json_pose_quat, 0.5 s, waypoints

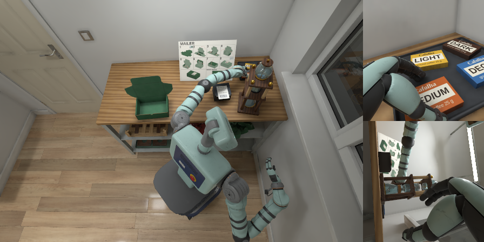R 386 -276 908, 82 44 -37, -9 73 67, 54, tips 13 6 105, 18 72 105, 3 73 105. L 832 291 877, 44 -40 -81, -66 -75 0, 70, tips 13 2 105, 18 -80 106, 3 -80 105. Base. Camera -137 -207 2001, 24 41 -88, 77 -63 -8
{"right": {"position": [0.386, -0.276, 0.908], "rotation": [0.446, 0.130, 0.817, 0.340], "gripper": 0.054, "thumb": [0.013, 0.006, 0.105], "index": [0.018, 0.072, 0.105], "middle": [0.003, 0.073, 0.105]}, "left": {"position": [0.832, 0.291, 0.877], "rotation": [0.112, 0.889, -0.338, 0.290], "gripper": 0.070, "thumb": [0.013, 0.002, 0.105], "index": [0.018, -0.080, 0.106], "middle": [0.003, -0.080, 0.105]}, "base": [0.000, 0.000, 0.000]}

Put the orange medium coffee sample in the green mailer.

{"right": {"position": [0.386, -0.277, 0.908], "rotation": [0.447, 0.130, 0.817, 0.340], "thumb": [0.013, 0.005, 0.105], "middle": [0.004, 0.073, 0.105]}, "left": {"gripper": 0.059, "thumb": [0.013, -0.003, 0.105], "index": [0.018, -0.074, 0.106], "middle": [0.003, -0.072, 0.106]}}
